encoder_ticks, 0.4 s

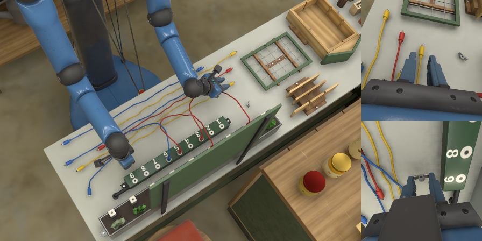R joints -1 17 79 2 -95 -95, 548 -203 41, 3 4 -100, 99 10 3, 30. L joints -9 9 79 -49 -96 -83, 485 319 57, 0 76 -64, 100 0 0, 26. Torso joints 757. Base. Camera 997 -348 1620, -28 25 -93, 56 83 6
2042,2243,2952,2073,968,964,30,1941,2151,2947,1486,959,1109,26,757,0,0,2048

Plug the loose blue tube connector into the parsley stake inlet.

2131,2264,2893,2264,959,898,28,1941,2151,2947,1486,958,1109,26,757,0,0,2048
